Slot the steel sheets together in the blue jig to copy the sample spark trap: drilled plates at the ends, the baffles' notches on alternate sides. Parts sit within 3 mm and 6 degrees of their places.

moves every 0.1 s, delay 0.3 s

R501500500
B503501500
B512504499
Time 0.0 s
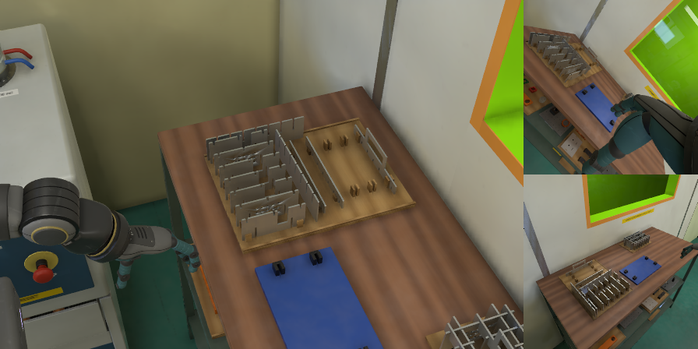C546 R467696388500600500593500536080t513490603i518589604m503590605e367642361

B524509498
B537514497
B547517496
B555520495
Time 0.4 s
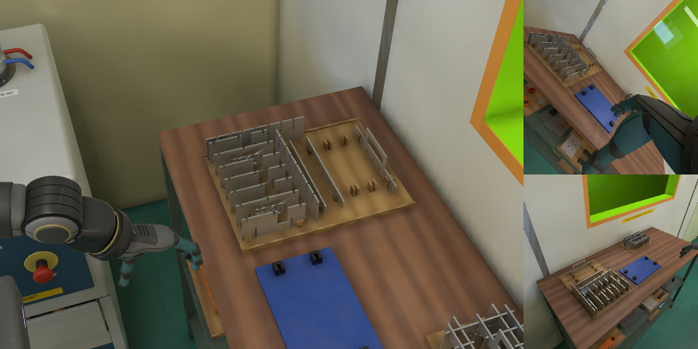C546 R470696390500600500594500535080t513490603i518589604m503590605e371642364

B560522495
B563523495
B563523495
B561522495
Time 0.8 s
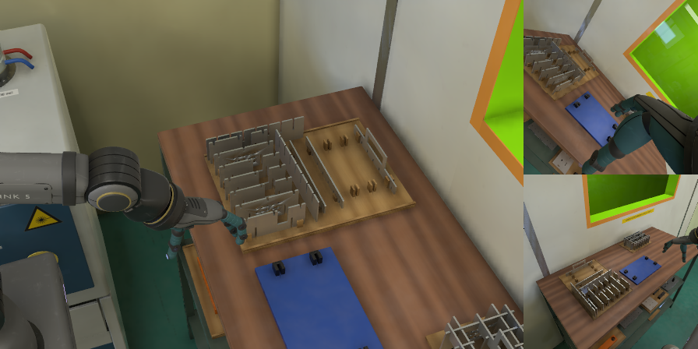C546 R486696402500600500594500534080t513490603i518589604m503590605e383642375

B556520495
B548517496
B538514497
B527510498
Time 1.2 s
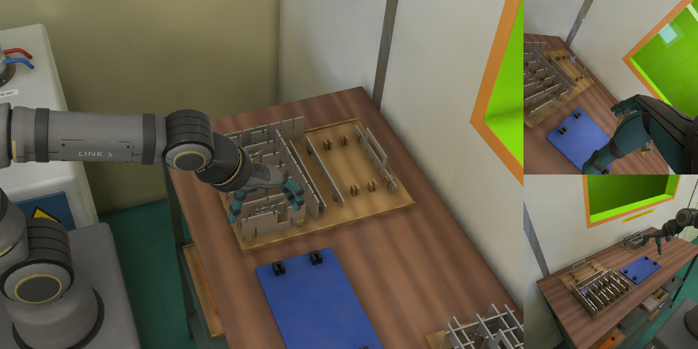C546 R507696419500600500594500533080t513490603i518589604m503590605e404642393

B515505499
hold
hold
hold
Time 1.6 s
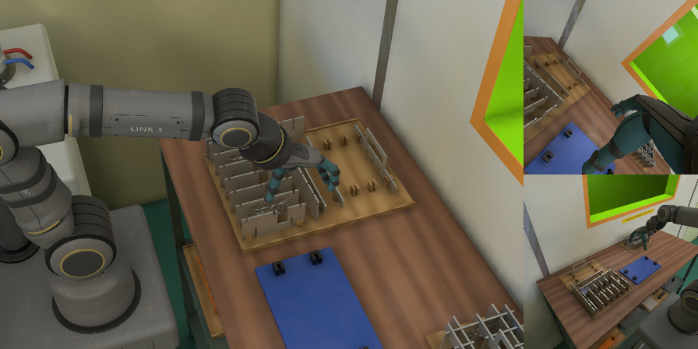C546 R520696428500600500595500532080t513490603i518589604m503590605e418642404

hold
hold
R501503500
R501510500e500509500
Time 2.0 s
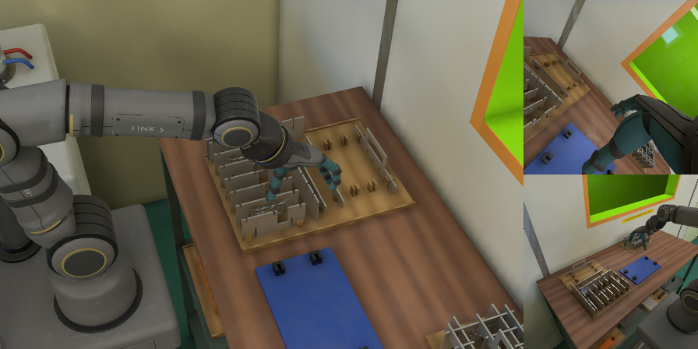C546 R519696427500600500595500532080t513490603i518589604m503590605e418642404

R501519500e500518500
R501528500e500526500
R501530500e500529500
R501528499e500530500
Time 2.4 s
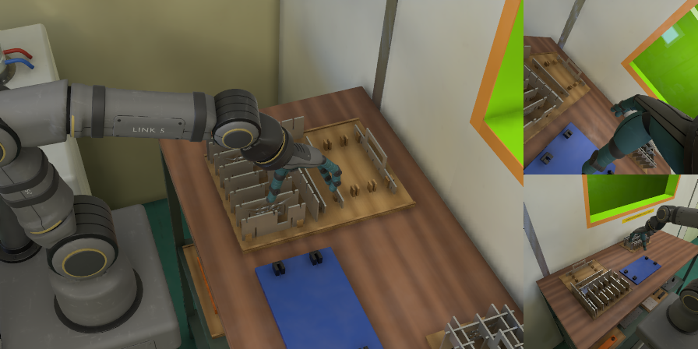C546 R519698427500600500595500532080t513490603i518589604m503590605e419642404

R501520499e499524500
hold
hold
hold
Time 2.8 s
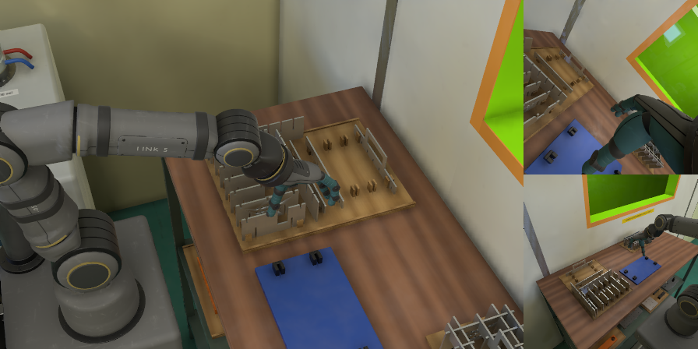C546 R519707427500600500595500532080t513490603i518589604m503590605e419652404

hold
R501504508t500503501i500497501m500497500
R501508517t500509501i500491501m500491500
R501514530t500512501i500489501m500488500
R502519541500499500500t500512500i500488500m500488500
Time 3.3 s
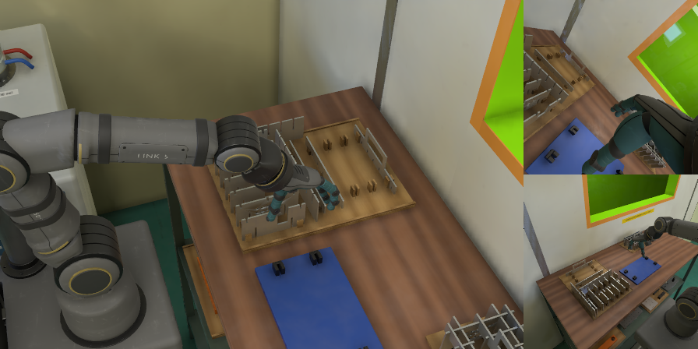C546 R519708427500600500595500532080t513490603i518589604m503590605e418654404

R502524552t500511500i500490500m500488500
R503527560t500511500i500489500m500488500
R502529564500499500500t500514500i500489500m500488500
R502530567t500512500i500489500m500488500
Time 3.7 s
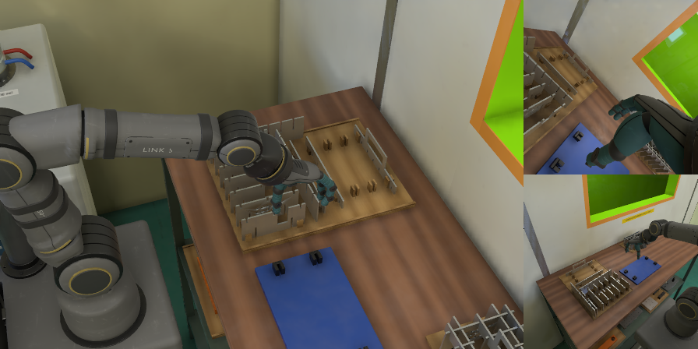C546 R520712436500600500595500532061t513502605i518576605m503577605e422653407

R502531568501498500500t500511500i500488500m500488500
R502531568t500510500i500487500m500488500
R502528563t500510500i500493500m500492500
R502526557t500504500i500493500m500494500
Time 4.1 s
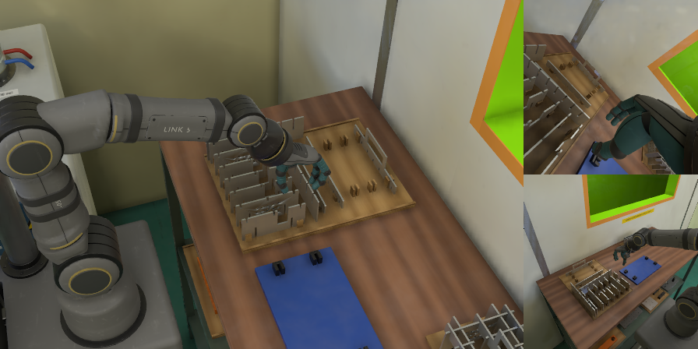C546 R520721455500600499594501533034t513516605i518563606m503563605e431652412

R501521547501499500500t500504500
R501517537t500502499i500497499
R501510523t501507498i500495498m500497499
R501505512t500501500i500499500m500499500
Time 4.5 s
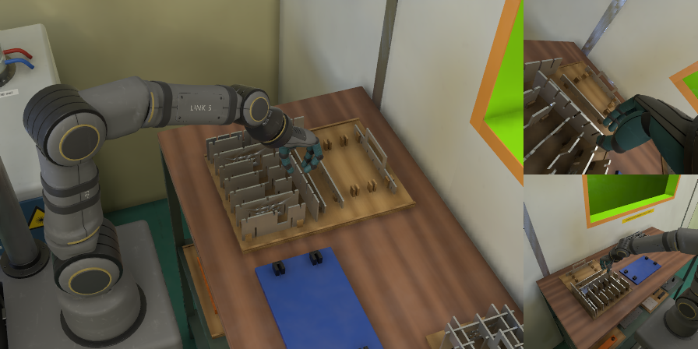C546 R521729472500600499594501534016t513525605i518554606m503553605e441652416

Rt500501501i500501501
Ri500502501
hold
hold
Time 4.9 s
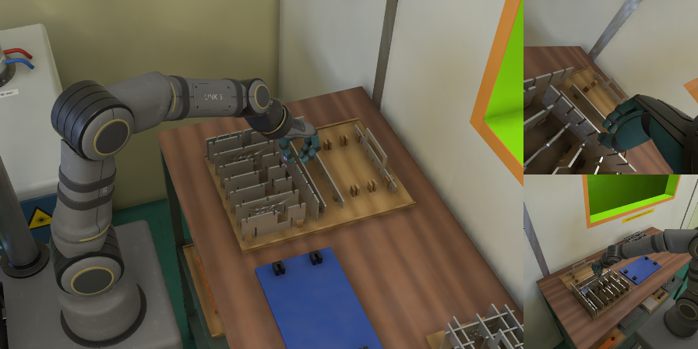C546 R521733482500600500594501535007t513529604i518549605m503550605e447653419

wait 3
R501500499
hold
hold
R501504498500499499500
R501508498
R501513498
R501516499
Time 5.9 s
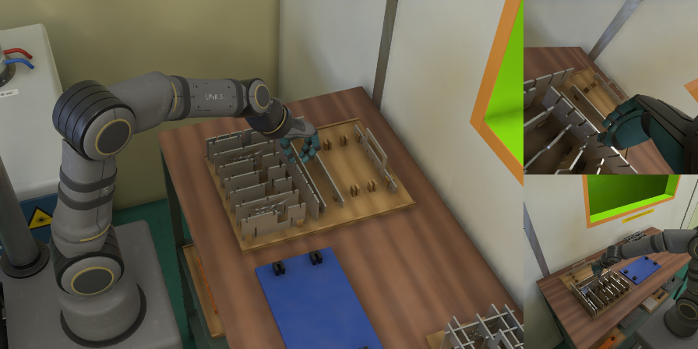C546 R521733482500600500594500535009t513528605i518551606m503551605e448654419

R501516499
R501515499
hold
hold
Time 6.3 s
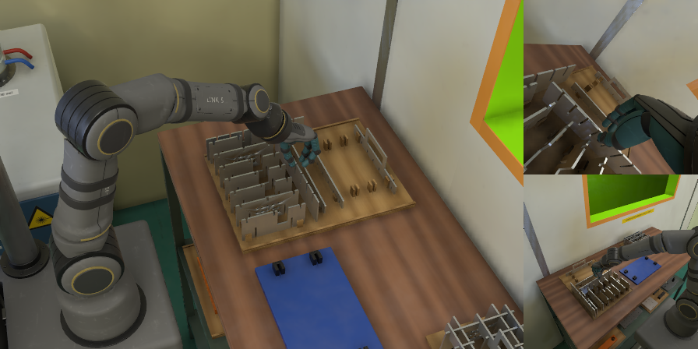C546 R521736482501600500593499536009t513528605i518551606m503551605e449654420

hold
hold
hold
Rt500507500i500494500m500495500
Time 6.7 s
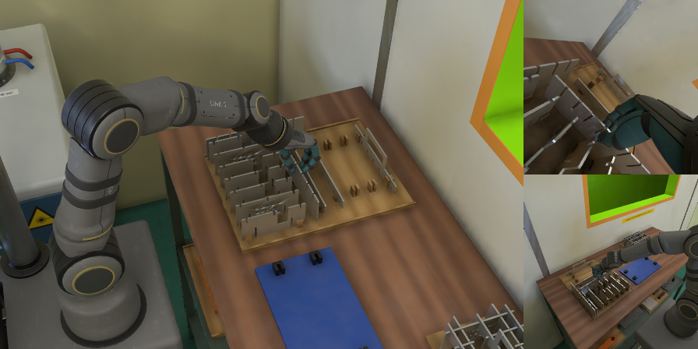C546 R521740482501600500593499536009t513528605i518551606m503551605e450654421

hold
Rt500507500i500494500m500494500
Rt500505499i500494499m500494499
Rt500508497i500495498m500498499
Rt501514494i499492496m500497497
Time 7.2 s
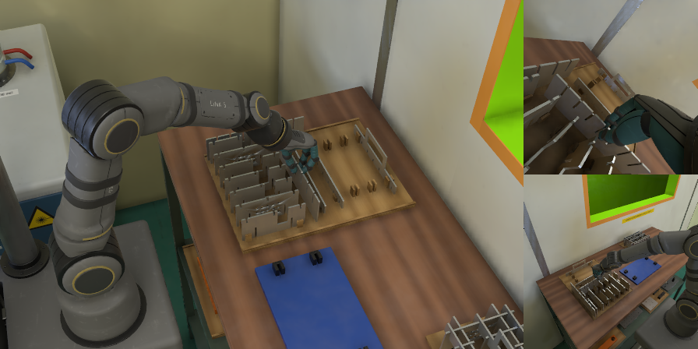C546 R521740482501600500593499536001t513533605i518546606m503547606e450654421

Rt502519492i499490495m500496497
R501497499
R501492499i499489495m501494497
R500485499
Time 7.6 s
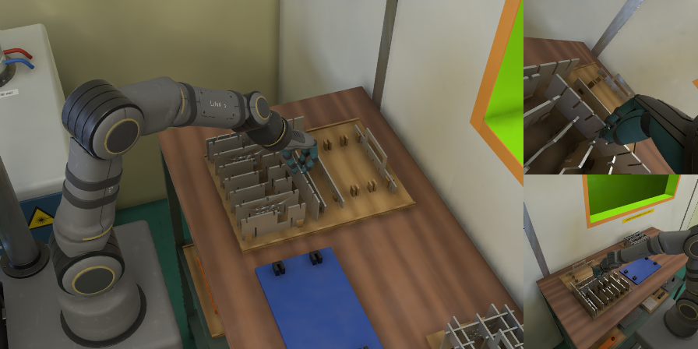C546 R521740482501600500593499536000t513534605i518545605m503546605e450654421

R500476500
R500467500
R500461500
R500460499
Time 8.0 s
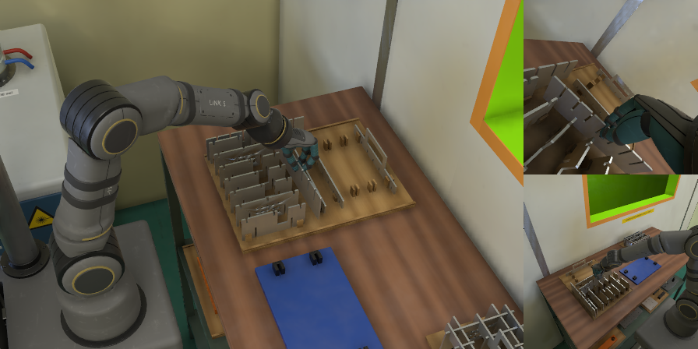C546 R521737482501600500593499536000t513535605i518545605m504546605e449654420

R500465500
R500472499
R501480500
hold
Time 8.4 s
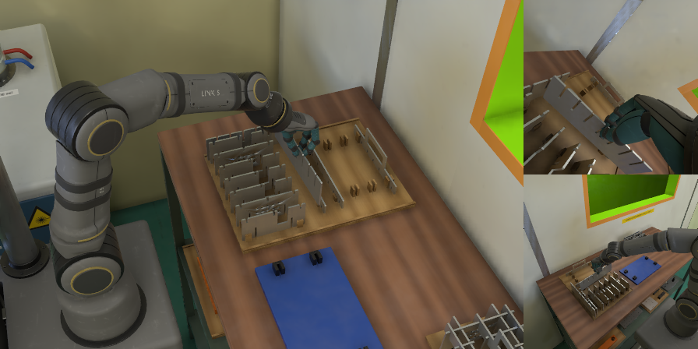C546 R521727482501600500593499536000t513535605i518545605m504546605e446653418

hold
hold
hold
hold
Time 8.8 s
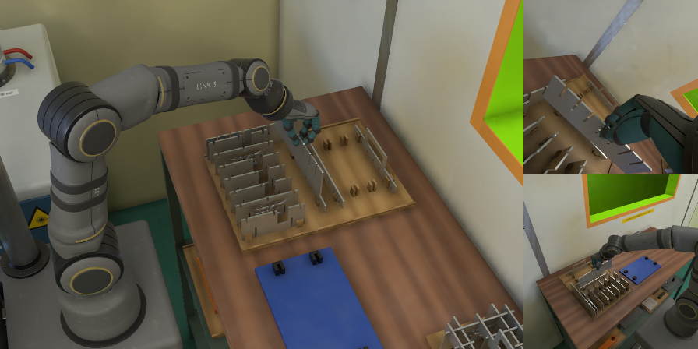C546 R521721482501600500593499536000t513535605i518545605m504546605e443653418

R502495492
R504491483
R507490468501501500500
R510491456
R513494442
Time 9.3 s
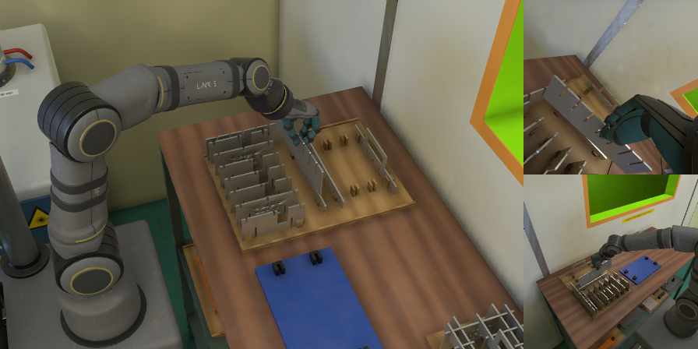C546 R521721482501600500593499536000t513535605i518545605m504546605e443653418

R514496433501501500500
R515497427501502500500
R516498425
R516499424501502499500
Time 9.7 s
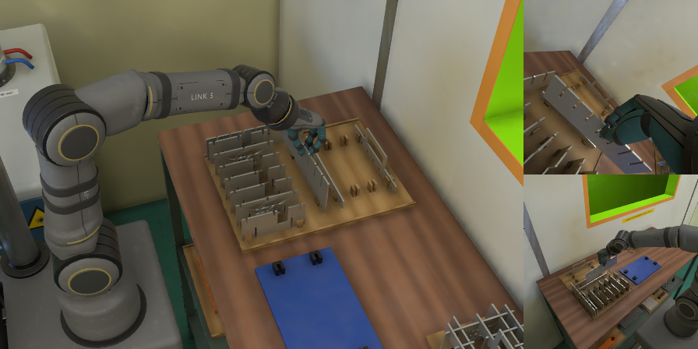C546 R524719470501600501594499535000t513535605i518545605m504546605e438652415

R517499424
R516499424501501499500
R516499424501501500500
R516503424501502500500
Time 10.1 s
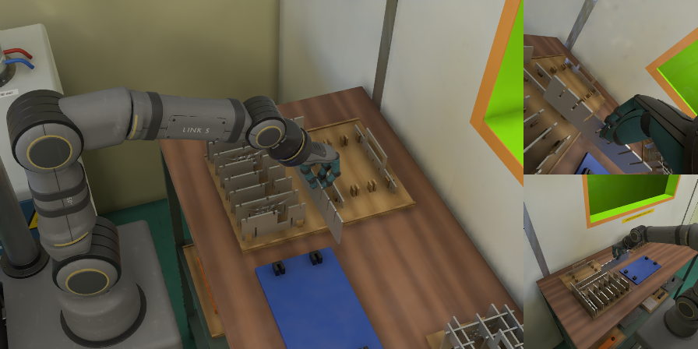C546 R529718448501600502594498533000t513535605i518545605m504546605e433652412

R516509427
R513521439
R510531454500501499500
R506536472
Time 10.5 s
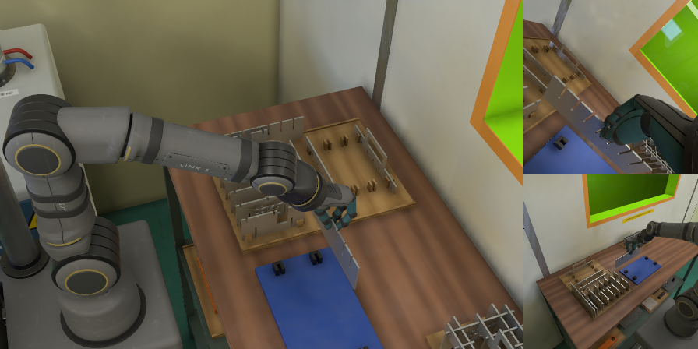C546 R533718425501600503595498532000t513535605i518545605m504546605e433652409

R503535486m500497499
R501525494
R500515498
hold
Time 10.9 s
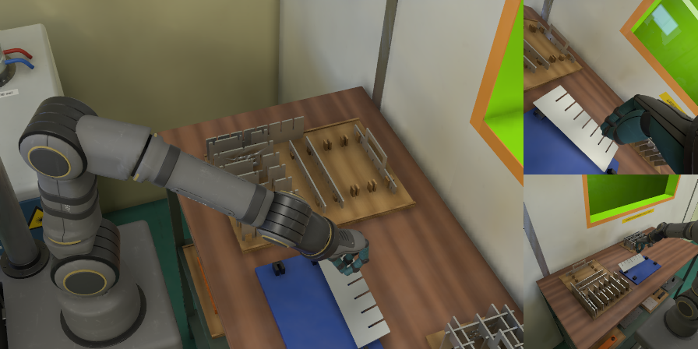C546 R537727409502600504595497531000t511539603i518543604m504543604e441652409

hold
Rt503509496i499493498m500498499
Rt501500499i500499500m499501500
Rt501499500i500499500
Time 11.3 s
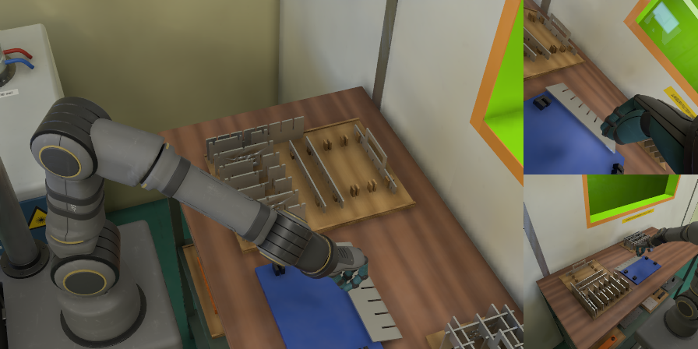C546 R537732408502600504595497531000t511539603i518543604m504544604e443652409

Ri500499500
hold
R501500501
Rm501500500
